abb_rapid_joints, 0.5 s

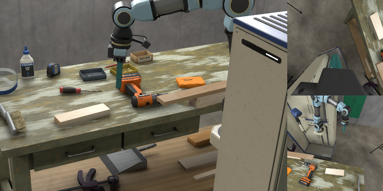R joints 17 5 -4 100 0 73 9, 571 -285 1152, 4 -2 -100, -50 -87 0, 0. Torso joints 627. Camera 1174 1045 1841, -42 -79 -45, -89 45 4
MoveAbsJ [17.3,4.6,-3.6,99.6,0.0,73.1,9.1], vmax, fine, tool0;
g_MoveTo 0.0;
Set_torso [626.9];

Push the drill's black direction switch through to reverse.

MoveAbsJ [26.2,4.0,-11.0,105.5,0.1,67.2,5.7], vmax, fine, tool0;
g_MoveTo 0.2;
